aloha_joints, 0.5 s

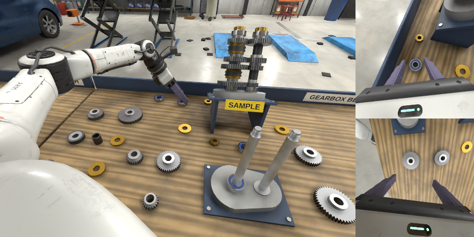R joints 99 22 -87 60 -86 99 -71, 585 -168 141, 0 0 -100, 94 34 0, 128. L joints 85 60 -91 58 -67 57 -42, 641 453 42, 47 -30 -83, -53 -85 0, 63. Torso joints 317. Base. Head 40 40. Camera 135 55 456, 58 49 -65, 65 -76 0
[1.483, 1.050, -1.587, 1.016, -1.175, 0.994, -0.728, 0.49, 1.729, 0.379, -1.526, 1.045, -1.494, 1.734, -1.237, 1.00, 0.317, 0.000, 0.000, 0.000, 0.701, 0.701]

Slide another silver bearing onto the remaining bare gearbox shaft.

[1.439, 1.042, -1.582, 1.003, -1.163, 0.958, -0.752, 0.49, 1.729, 0.379, -1.526, 1.046, -1.494, 1.734, -1.236, 1.00, 0.317, 0.000, 0.000, 0.000, 0.701, 0.701]
